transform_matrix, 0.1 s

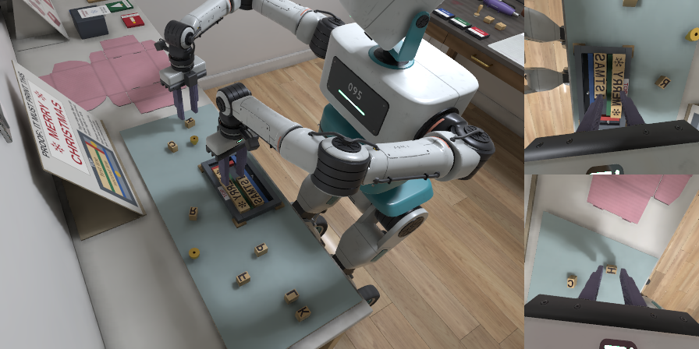R 431 -386 864, 0 0 -100, -96 -29 0, 40. L 415 -85 864, 0 0 -100, 97 23 0, 40. Base. Camera 692 503 1626, -35 -56 -75, -88 47 7
right matrix: 0.286 -0.958 -0.002 0.431 -0.958 -0.286 -0.003 -0.386 0.003 0.003 -1.000 0.864; gripper: 0.040
left matrix: -0.232 0.973 0.000 0.415 0.973 0.232 -0.003 -0.085 -0.003 0.000 -1.000 0.864; gripper: 0.040
base: 0.000 0.000 0.000

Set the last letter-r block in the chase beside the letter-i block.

right matrix: 0.285 -0.958 -0.002 0.431 -0.958 -0.285 -0.003 -0.385 0.003 0.003 -1.000 0.864
left matrix: -0.522 0.853 0.001 0.466 0.853 0.522 -0.003 -0.070 -0.003 0.000 -1.000 0.864
